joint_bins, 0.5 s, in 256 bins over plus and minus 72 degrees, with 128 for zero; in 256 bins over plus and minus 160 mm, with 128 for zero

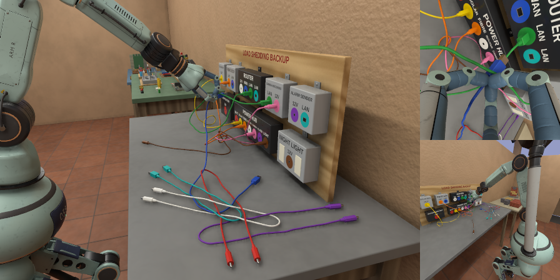R joints -8 5 114 120 -4 -62, 572 74 211, 75 7 -66, 43 -81 40, 1, tips 0 -11 133, 6 2 131, -7 6 134. Torso joints 171. Base. Camera 319 -869 424, 22 91 -35, 97 -25 -4

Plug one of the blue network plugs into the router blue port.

114 146 96 145 98 132 0 128 130 127 126 127 127 130 127 126 128 128 128 128
